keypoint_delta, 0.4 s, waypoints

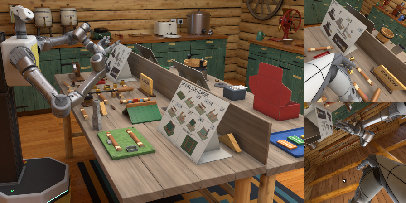R -242 312 2118, 68 -50 53, -66 -10 75, 74, tips 9 -10 133, 17 112 134, 7 47 81, -11 44 71. L -355 474 2411, 65 62 -44, -18 -43 -88, 104, tips 9 10 133, 25 -112 135, 6 -113 135, -11 -113 131. Base. Camera 729, 0 32 95, 100 0 0

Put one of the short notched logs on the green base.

R583489624456758556544611516t500500500m500500501r501500500 L500500501500501500500501500 B500500500
